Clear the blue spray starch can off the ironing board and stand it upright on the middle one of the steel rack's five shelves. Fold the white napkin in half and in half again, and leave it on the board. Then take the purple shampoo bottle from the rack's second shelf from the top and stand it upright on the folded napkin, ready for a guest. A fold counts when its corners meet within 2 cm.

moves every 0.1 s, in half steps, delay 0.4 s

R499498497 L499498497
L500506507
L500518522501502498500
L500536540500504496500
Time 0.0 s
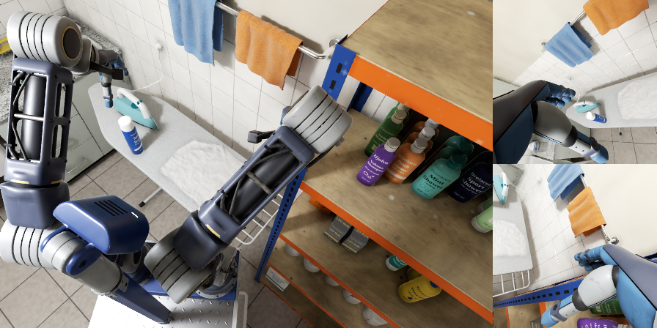C557 R528627346500600500507500600081t513490603i518589604m503590605r489590602e481633283 L435622375500600500494500400080t513510603i518411604m503411605r489410602e421632292

L500552559500506496500
L500562571502508494500
L501566577502508494500
L500570581502508494500
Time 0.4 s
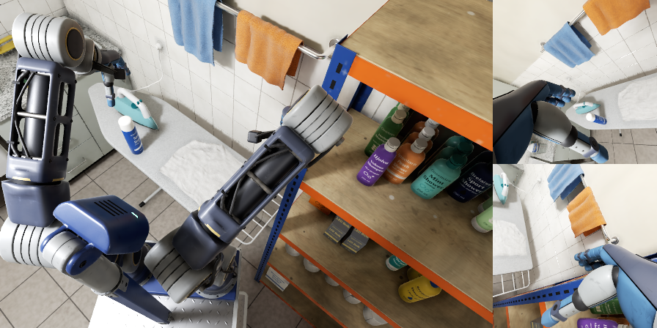C557 R528627346500600500507500600081t513490603i518589604m503590605r489590602e481633283 L435626380501600500492500400080t513510603i518411604m503411605r489410602e421632293

L500570581502508494500
L497570579503508492500
L494572577504506491500
L487576572502504489500
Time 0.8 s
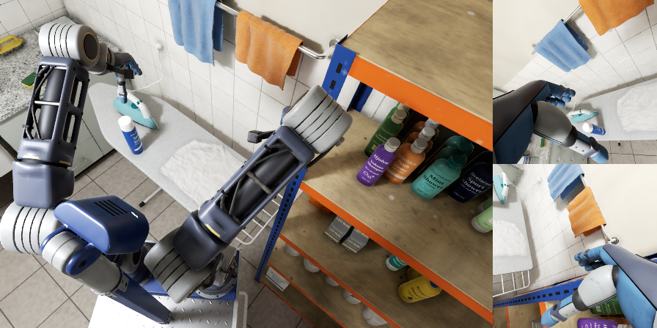C557 R528627346500600500507500600081t513490603i518589604m503590605r489590602e481633283 L435640397506600500486501401080t513510603i518411604m503411605r489410602e420630299

L480578568503500488500
L471580564505496484500
R499500497 L463582557505494482500
L454582549506490480500
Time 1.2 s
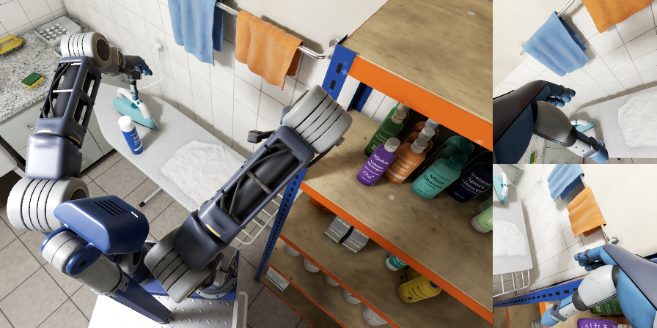C557 R528627346500600500507500600081t513490603i518589604m503590605r489590602e481633283 L434657414512599501481503402080t513510603i518411604m503411605r489410602e420630310

L449584543507486478500
L442584534505484477500
L437584528505482474500
L433582523506480473500
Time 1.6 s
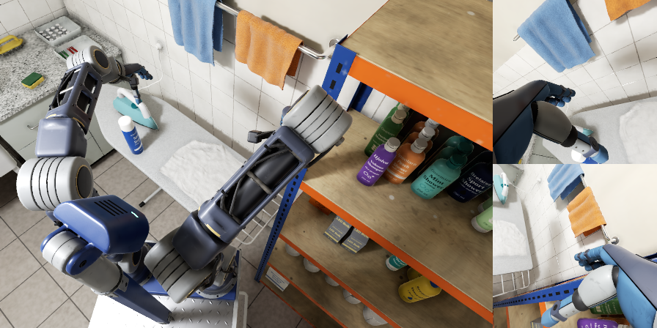C557 R528627346500600500507500600081t513490603i518589604m503590605r489590602e481633283 L427675428525597505487509401080t513510603i518411604m503411605r489410602e419630320

L432580518507478471500
L429576514507476471500
L429574511506476473500
L431574511504476472500
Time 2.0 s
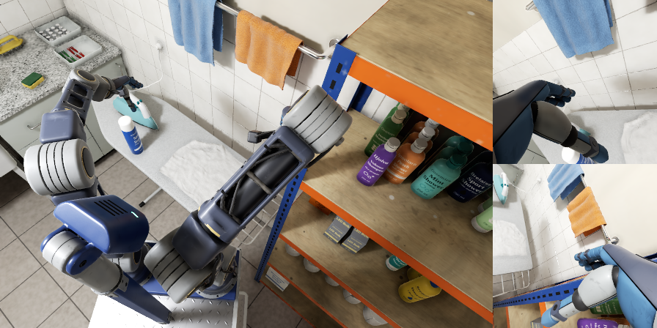C557 R528627346500600500507500600081t513490603i518589604m503590605r489590602e481633283 L414693435542590513502513401080t513510603i518411604m503411605r489410602e416631330

L432574509505476470500
L430574510507476471500
L430576510506474473500
L431576511506474473500
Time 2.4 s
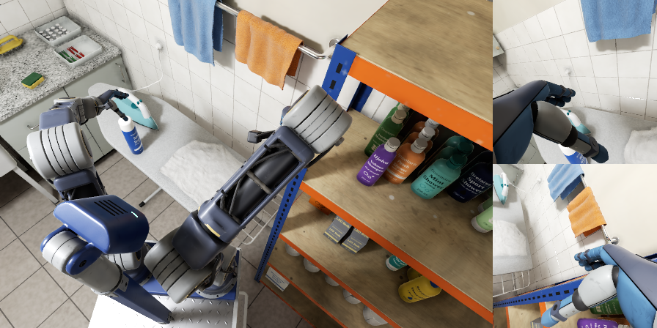C557 R528627346500600500507500600081t513490603i518589604m503590605r489590602e481633283 L399710439557579525523514404080t513510603i518411604m503411605r489410602e410635342

L431576511507476471500
L430578510507476471500
L431582511504476472500
L442588513503478476500
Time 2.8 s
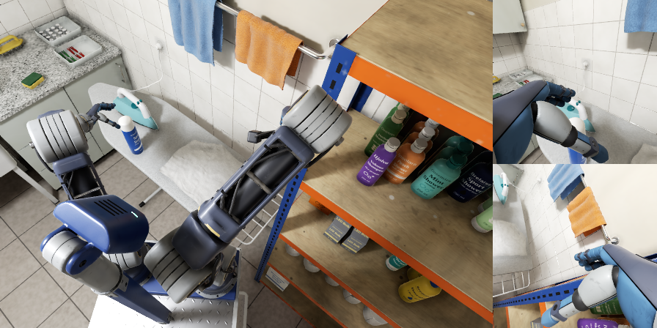C557 R528627346500600500507500600081t513490603i518589604m503590605r489590602e481633283 L384726442566564540543511410080t513510603i518411604m503411605r489410602e400644357

L457594515504482479500
L479594518503488485500
L506590520503494492500
L517574518
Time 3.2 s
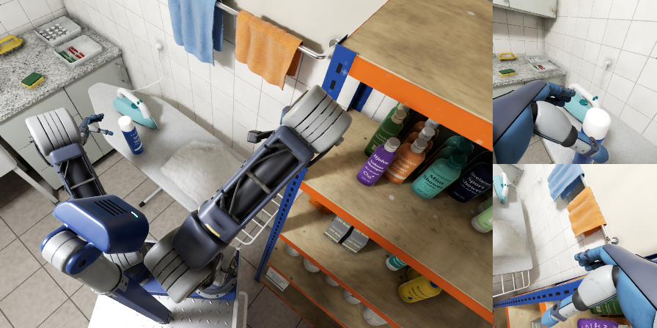C557 R528627346500600500507500600081t513490603i518589604m503590605r489590602e481633283 L370744445570548553559503420080t513510603i518411604m503411605r489410602e386658370

L516552512500498500500
L511526505
L506508502
hold
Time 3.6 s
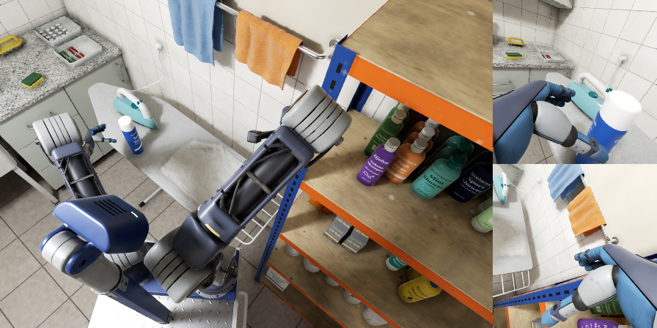C557 R528627346500600500507500600081t513490603i518589604m503590605r489590602e481633283 L369764450570542558564500423080t513510603i518411604m503411605r489410602e380674380

L501498498
hold
hold
L500496496
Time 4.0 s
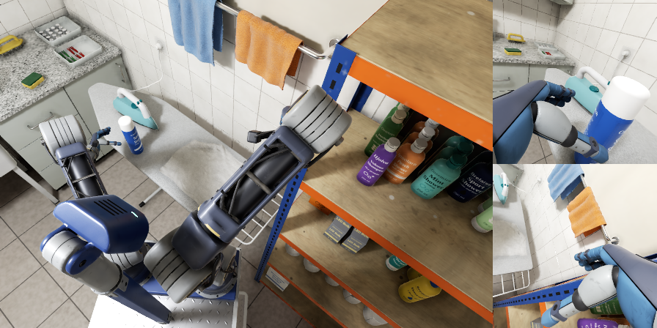C557 R528627346500600500507500600081t513490603i518589604m503590605r489590602e481633283 L370767451569542558564500424080t513510603i518411604m503411605r489410602e380677382

L500494496
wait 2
L501498498
L510504506
L522512517
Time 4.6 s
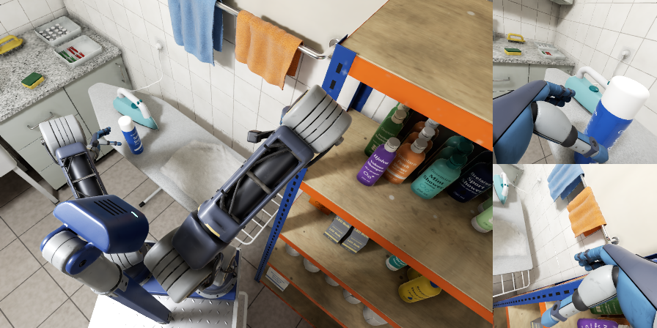C557 R528627346500600500507500600081t513490603i518589604m503590605r489590602e481633283 L370767451569542558564500423080t513510603i518411604m503411605r489410602e380677382

L533518526
L539522532
L542524534
L541522533
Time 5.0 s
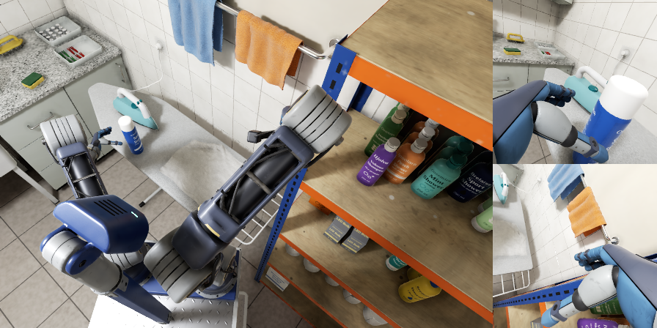C557 R528627346500600500507500600081t513490603i518589604m503590605r489590602e481633283 L373769453570542558564500423080t513510603i518411604m503411605r489410602e381678383

L535518527
L526514519
L513506509
hold
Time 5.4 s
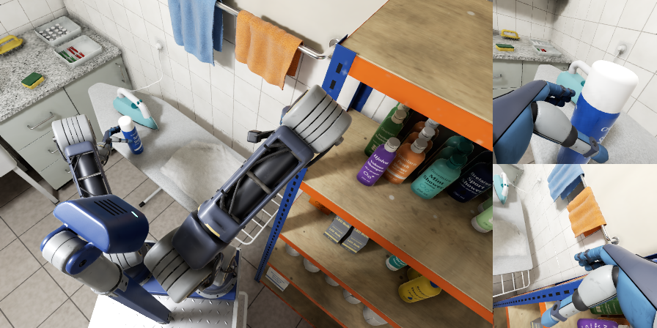C557 R528627346500600500507500600081t513490603i518589604m503590605r489590602e481633283 L381774461570542558564500423080t513510603i518411604m503411605r489410602e386683388

hold
L501498498t500496501i500505501m500505500r500505500
hold
Lt500496501i500506501m500505500r500505500
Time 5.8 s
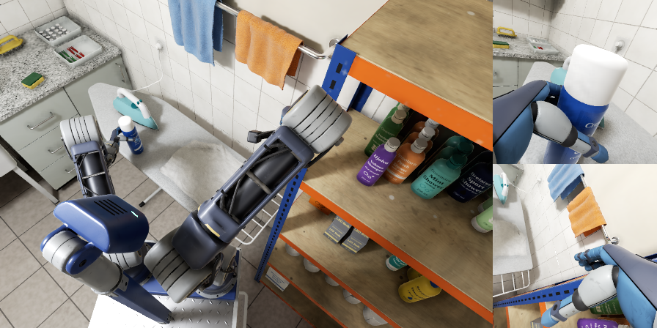C557 R528627346500600500507500600081t513490603i518589604m503590605r489590602e481633283 L385776463569542558564500423080t513510603i518411604m503411605r489410602e387685390

Lt500494500i500505500m500505500r500505500
Lt500494500i500505500m500505500r500505500
Li500504500m500505500r500505500
Lt500495500i500504500m500505500r500505500
Lt500495500i500504500m500505500r500505500
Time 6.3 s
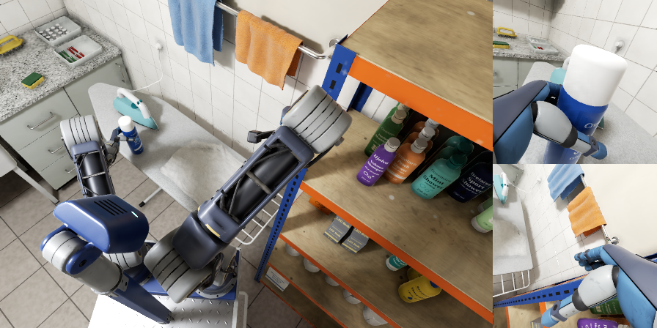C557 R528627346500600500507500600081t513490603i518589604m503590605r489590602e481633283 L385776463569542558564500423076t513506604i518417606m503416605r490416602e388685390

Lt500495500i500504500m500505500r500505500
Lt500495500i500504500m500505500r500505500
Lt500495500i500504500m500505500r500505500
Lt500495500i500504500m500499500r499500500
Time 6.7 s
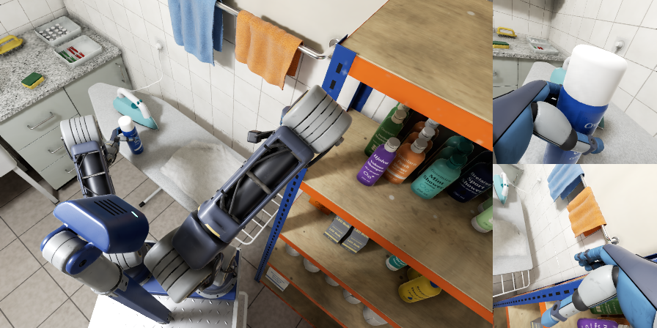C557 R528627346500600500507500600081t513490603i518589604m503590605r489590602e481633283 L385776463569542558564500423063t513499604i518423606m504422605r490422602e388685390

Lt499500500i500504500m500499500r500499500
Lt500495500i500502500m500502500r500501500
Lt501484499i500508499m500506499
Lt502473496i500514499m500509499r500504500
Lt502470495i500515499m500509499r500505500
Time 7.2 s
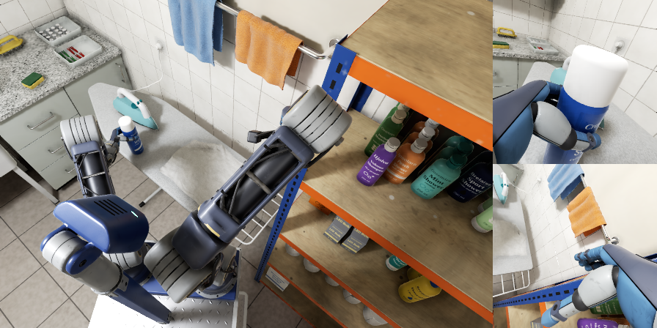C557 R528627346500600500507500600081t513490603i518589604m503590605r489590602e481633283 L385776463569542558564500423055t513495604i518429605m504426605r489426602e388685390

Lt502470494i499517498m500511499
hold
hold
Lr501505500
L499496497
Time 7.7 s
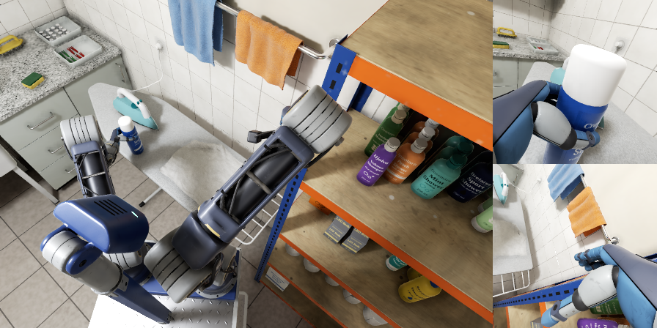C557 R528627346500600500507500600081t513490603i518589604m503590605r489590602e481633283 L385776463569542558564500423050t513492604i518430605m503428605r489427602e388685390

L498486496
L496472495
L493452493
L491442492
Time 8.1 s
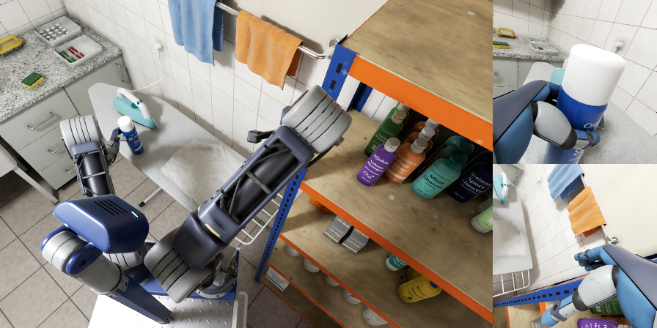C557 R528627346500600500507500600081t513490603i518589604m503590605r489590602e481633283 L385776463569542558564500423050t514492604i517430605m503428605r489427602e388685390

L493450493
L494466494
L498480496t501471494m501511498
hold
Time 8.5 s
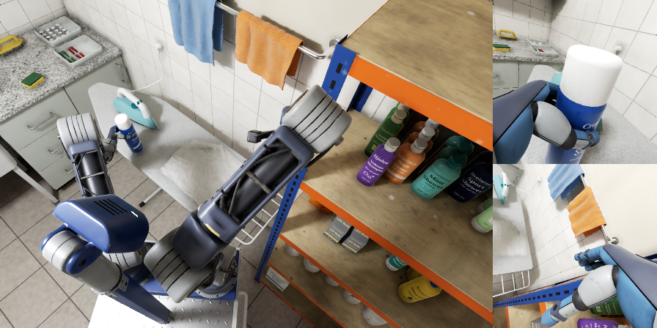C557 R528627346500600500507500600081t513490603i518589604m503590605r489590602e481633283 L383768462569542558564500424050t513492604i517430605m503428605r489427602e388678386

hold
L499496497
L502494494
L510488485
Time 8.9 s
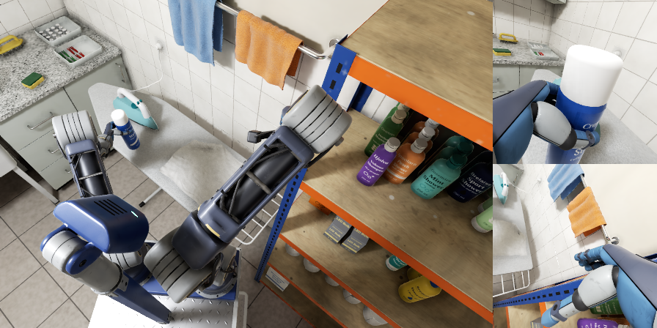C557 R528627346500600500507500600081t513490603i518589604m503590605r489590602e481633283 L383764462569542558564500424050t513492604i517430605m503428605r489427602e389675385

L525480473
L544472454500502500500
L559466441500504500500
L576470442500512500500
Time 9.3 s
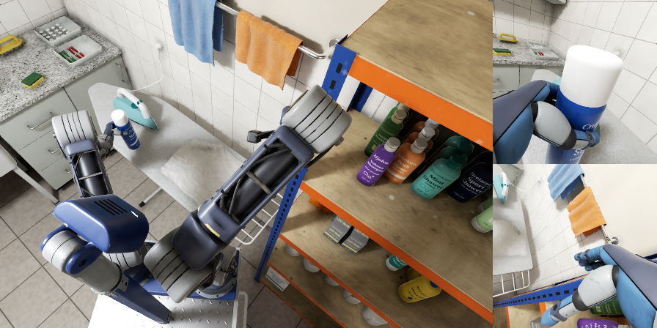C557 R528627346500600500507500600081t513490603i518589604m503590605r489590602e481633283 L383763461569542558564500424050t512492604i517430605m503428605r489427602e389674384

L588476447500520500500
L595482456500526500500e522476488
L598488463500530500500e519484493
L601492465500534500500e523492498
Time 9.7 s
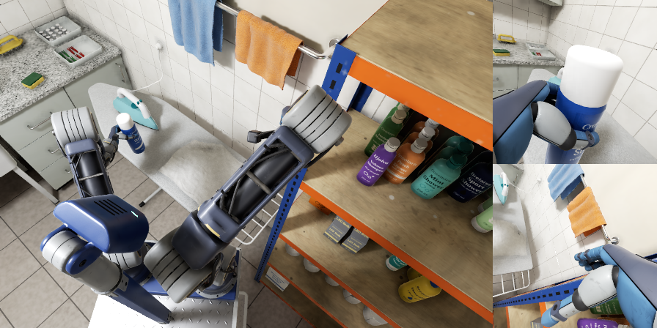C557 R528627346500600500507500600081t513490603i518589604m503590605r489590602e481633283 L396757450572542556561500421050t512492604i517430605m503428605r489427602e395665380

L603492466500534500500e526494500
L600492467502534501500
L600492467502534501500
L600492467500534500500
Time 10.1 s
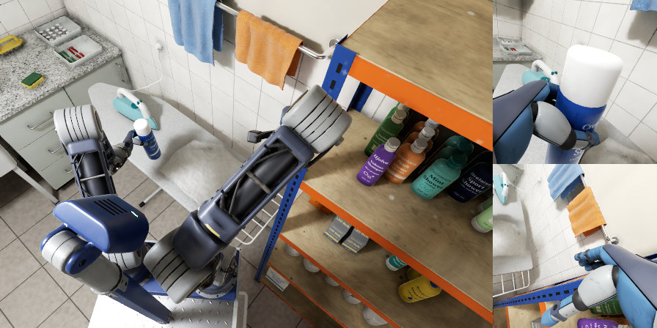C557 R528627346500600500507500600081t513490603i518589604m503590605r489590602e481633283 L418755441582542539543500410050t512492604i517430605m503428605r489427602e400661378

L599490468501534498500
L602492468501534498500
L602492468500532500500
L602492468500532500500
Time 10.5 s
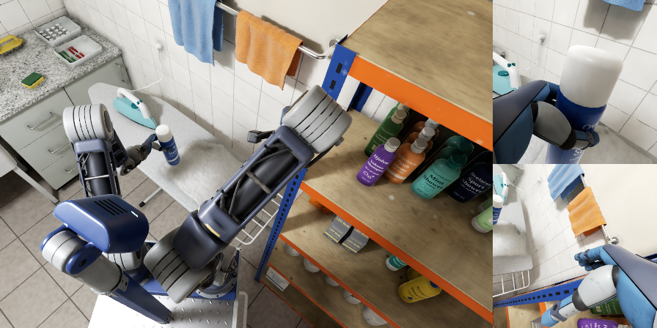C557 R528627346500600500507500600081t513490603i518589604m503590605r489590602e481633283 L440754433589542517519501402050t512492604i517430605m503428605r489427602e407659379

L602492468500534500500
L602492468500534500500
L602492468502532501500
L602492468502532501500
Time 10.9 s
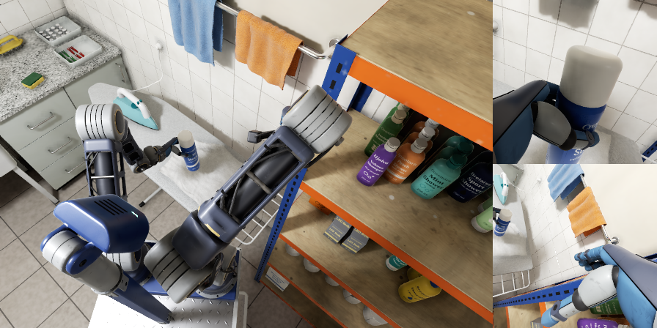C557 R528627346500600500507500600081t513490603i518589604m503590605r489590602e481633283 L462753426591541495494501400050t512492604i517430605m503428605r489427602e415659380

L603492466500532500500
L602492468501532498500
L604490467501534498500
L604490467500534500500
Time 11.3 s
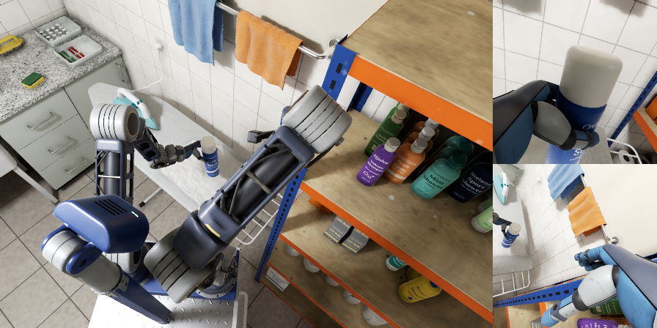C557 R528627346500600500507500600081t513490603i518589604m503590605r489590602e481633283 L485752419587542472469501405050t512492604i517430605m503428605r489427602e424660380

L604492467500532500500
L603492469502532501500i501517498r499505500
L602492468503532499500
L603492466501532498500
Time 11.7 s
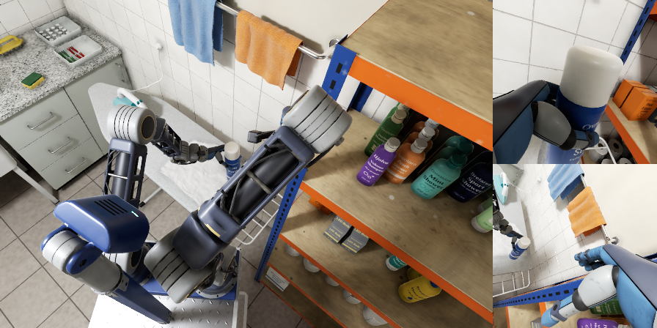C557 R528627346500600500507500600081t513490603i518589604m503590605r489590602e481633283 L507751411577541451446501416050t512492604i517430605m503428605r489427602e435663382

L604492464500532500500
L601494461500528500500
L599496457502524501500
L596500450503518499500
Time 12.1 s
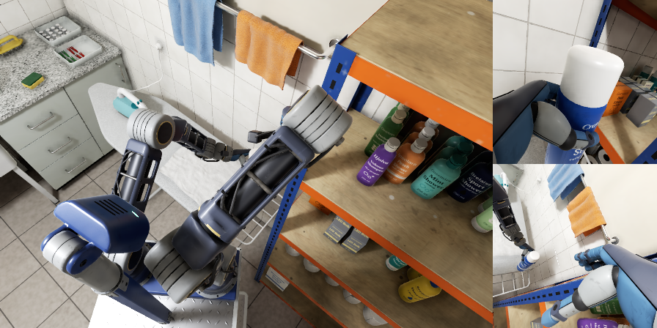C557 R528627346500600500507500600081t513490603i518589604m503590605r489590602e481633283 L530750404563542434427502432050t512492604i518431605m503428605r489427602e446669383

L593502443501514498500
L588506437500508500500
L584508435
L581508433t503470494m500511498r501505499
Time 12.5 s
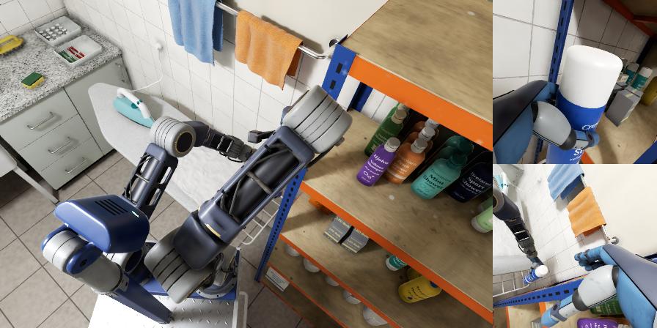C557 R528627346500600500507500600081t513490603i518589604m503590605r489590602e481633283 L551750394549542424415502447050t512492604i518431605m503428605r488427602e460677382

L575510434
L557516449e540522478
L534524465e532526487
L515524484
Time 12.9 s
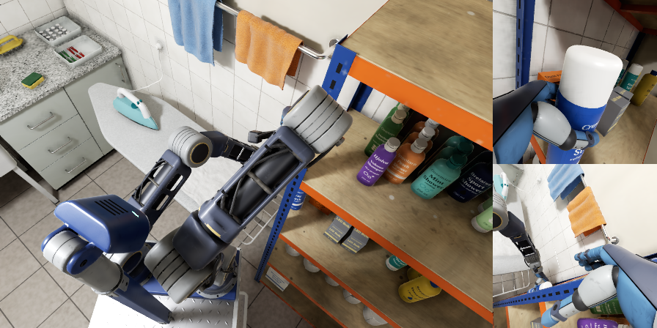C557 R528627346500600500507500600081t513490603i518589604m503590605r489590602e481633283 L568752382546542422413502450050t512492604i518431605m503428605r488427602e469681378

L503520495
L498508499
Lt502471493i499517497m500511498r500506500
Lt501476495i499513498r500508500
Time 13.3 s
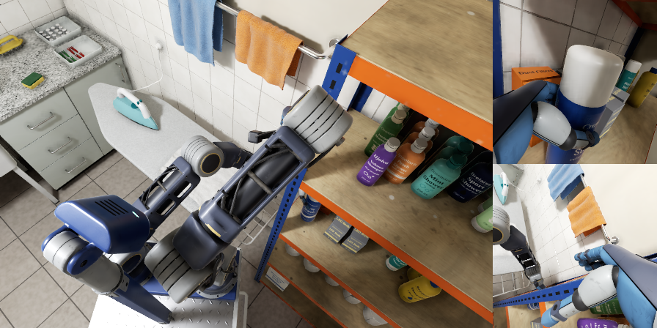C557 R528627346500600500507500600081t513490603i518589604m503590605r489590602e481633283 L579758373546542422414502450050t513492604i518431605m503428605r489427602e478688374

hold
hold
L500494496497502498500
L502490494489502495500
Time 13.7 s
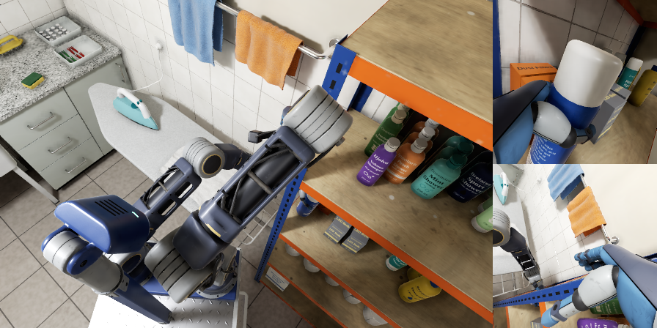C557 R528627346500600500507500600081t513490603i518589604m503590605r489590602e481633283 L579759373547542422414502450030t515481603i518439604m503438604r489432602e478689375

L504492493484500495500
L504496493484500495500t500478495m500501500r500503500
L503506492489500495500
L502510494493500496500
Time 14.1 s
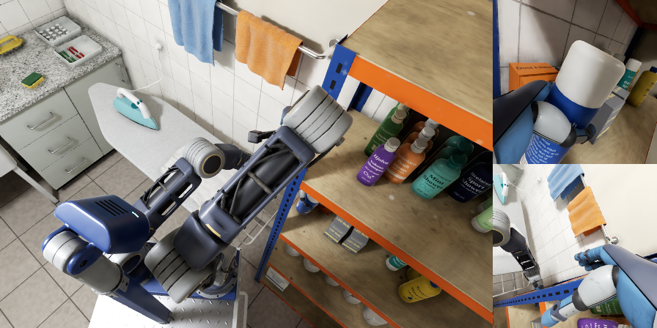C557 R528627346500600500507500600081t513490603i518589604m503590605r489590602e481633283 L580758372546539421413502450032t514482603i518438604m503438604r489432602e478689375

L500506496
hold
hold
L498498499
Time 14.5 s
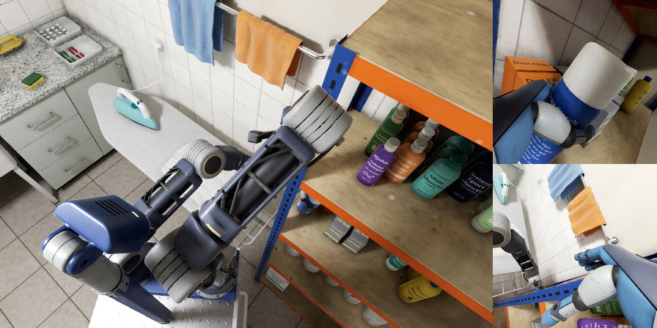C557 R528627346500600500507500600081t513490603i518589604m503590605r489590602e481633283 L581759371548528417413500450032t512482603i518436604m503439604r489434602e479694377

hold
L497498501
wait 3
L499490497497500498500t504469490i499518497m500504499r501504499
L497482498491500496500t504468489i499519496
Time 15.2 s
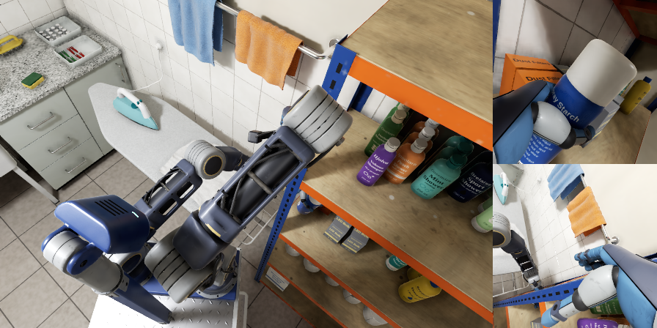C557 R528627346500600500507500600081t513490603i518589604m503590605r489590602e481633283 L581759371548528417413500450033t512483603i518436604m503439604r489434602e479695377

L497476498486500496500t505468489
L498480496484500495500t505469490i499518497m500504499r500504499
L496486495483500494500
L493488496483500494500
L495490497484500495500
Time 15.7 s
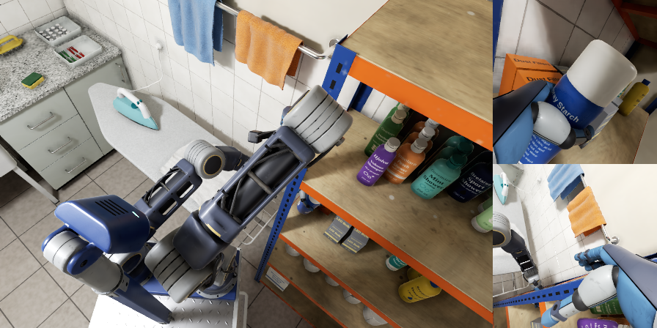C557 R528627346500600500507500600081t513490603i518589604m503590605r489590602e481633283 L580757371548523416413498450030t512482602i518437603m503440604r490434602e478695378

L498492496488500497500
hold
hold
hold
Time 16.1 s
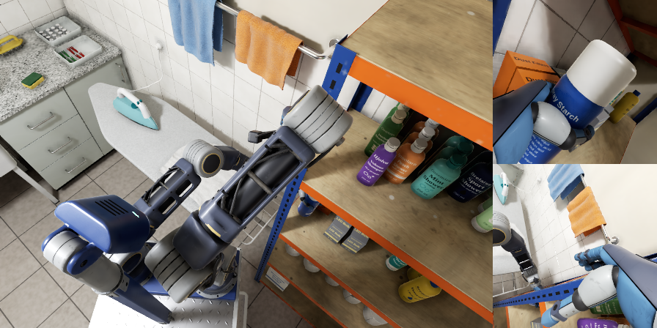C557 R528627346500600500507500600081t513490603i518589604m503590605r489590602e481633283 L579754371549510413413496450031t512482602i517437603m503441604r489435601e477698380

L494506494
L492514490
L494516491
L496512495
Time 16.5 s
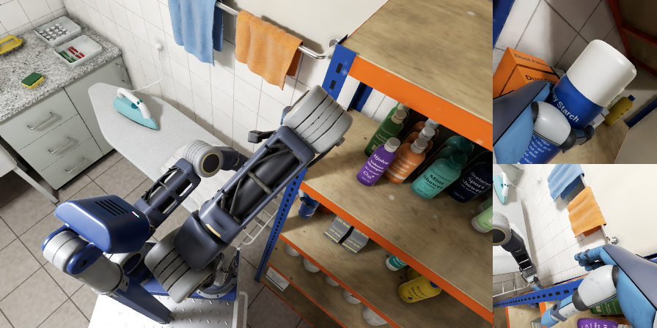C557 R528627346500600500507500600081t513490603i518589604m503590605r489590602e481633283 L579754370549505413413494451031t512482602i517437603m503441604r489435601e477698380

L496510495
L498510496
hold
hold
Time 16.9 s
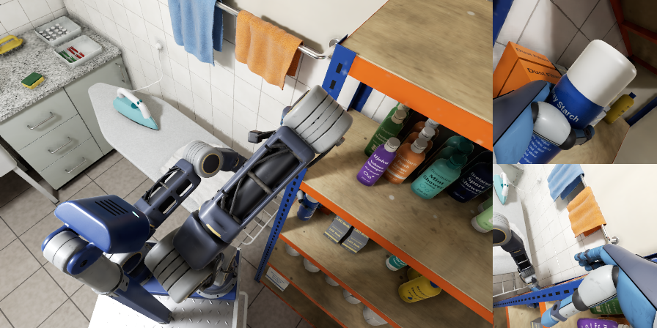C557 R528627346500600500507500600081t513490603i518589604m503590605r489590602e481633283 L578757369549505413413494451031t512482602i517437603m503441604r489435601e477700381

hold
L497504498t502484496i500509499m500502499r500502500
Lt499500500i500501500m499500500r499500500
Lt500502500i500498500m500498500r500498500
Lt500503500i500496500m500495500r500495500
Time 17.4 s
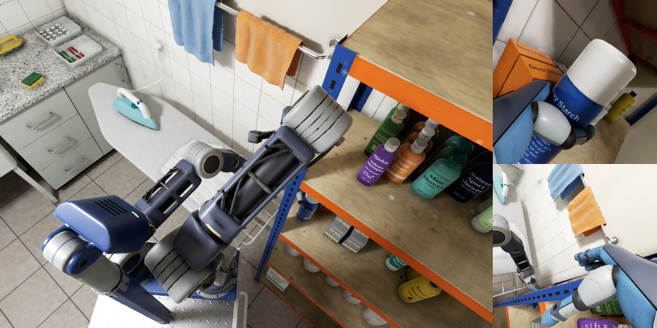C557 R528627346500600500507500600081t513490603i518589604m503590605r489590602e481633283 L578759369549506413413495451031t514483603i517437604m503441604r489435601e477701381

L499502497498500499500t500508501i499490501m500486501r500489500
Lt499520501i499480501m500478501r500481501
Lt499522500i500478499m500481501r500486501
Lt499513500i500488499
Lt500502500i501500500m501496500
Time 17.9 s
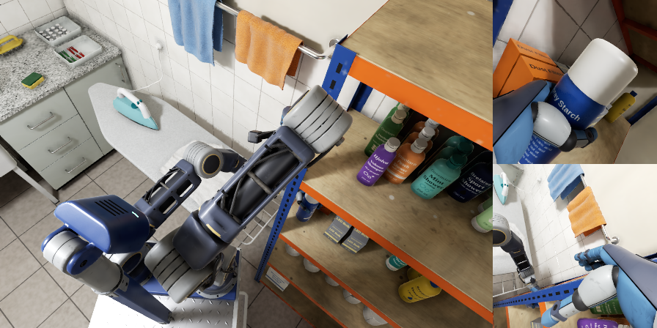C557 R528627346500600500507500600081t513490603i518589604m503590605r489590602e481633283 L578759369549505413413495451044t514489603i517430604m503435604r489430601e477702381

Lt500497501i500505502
hold
Lt500498501i500502501r500499500
hold
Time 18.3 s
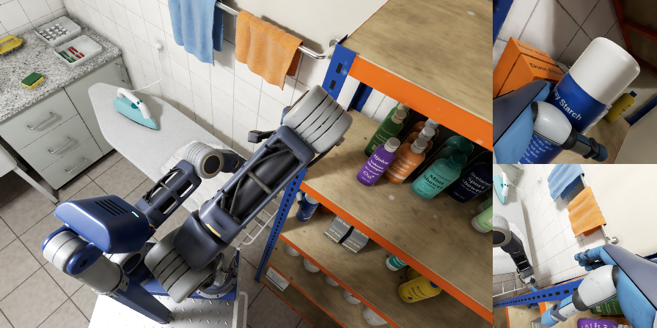C557 R528627346500600500507500600081t513490603i518589604m503590605r489590602e481633283 L578759369549505413413495451080t512509604i517412604m503416605r489416602e477702381

Li500502500
Lt500497501
Lt500496501i500503500
hold
hold
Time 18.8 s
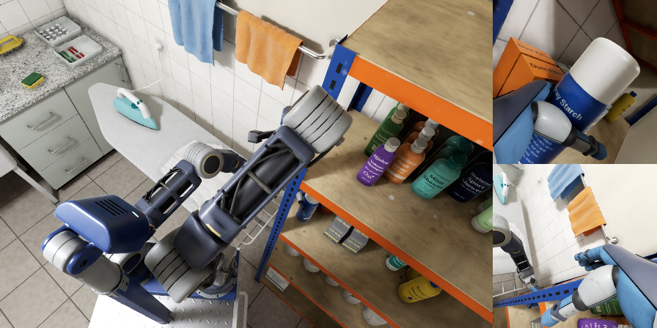C557 R528627346500600500507500600081t513490603i518589604m503590605r489590602e481633283 L578759369549505413413495451079t512508604i517414605m504416605r489415602e477702381

Lt500498500
hold
Li501500500
Lt500501499
R497500498t500501500i500499500r500499500 L497498498t500502499i500499500
R489512502500494500500m500499500 L488494511t500502500
